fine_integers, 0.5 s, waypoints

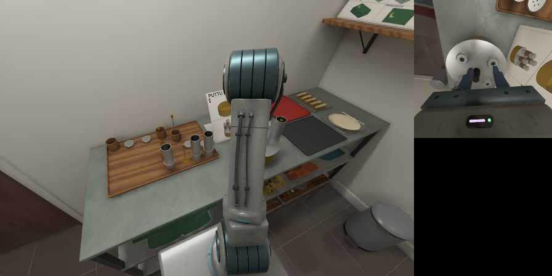R 480 -303 1024, 3 -16 -99, 97 26 -1, 45. Base. Head -23 44. Camera -1 118 1545, 66 -28 -70, -39 -92 0
48023,-30297,102448,18345,23961,-1649,4470,0,0,0,-4032,7751

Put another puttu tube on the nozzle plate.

50364,-17163,103448,13440,27491,-1085,5963,-6,-1,-3,-4030,7751
